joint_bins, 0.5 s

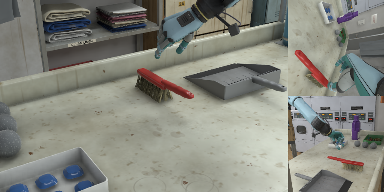R joints -54 49 -27 78 -99 -60 25, 741 511 985, 40 40 -83, -71 71 0, 38, tips 15 10 124, 15 83 126, 6 43 74, -10 40 66, -22 39 60. Torso joints 616. Camera -305 320 1364, 87 22 -44, 24 -97 -2

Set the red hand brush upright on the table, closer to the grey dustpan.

126 128 124 128 130 126 128 99 128 128 128 128 128 128 128 128 128 128 128 128 128 128 128 128
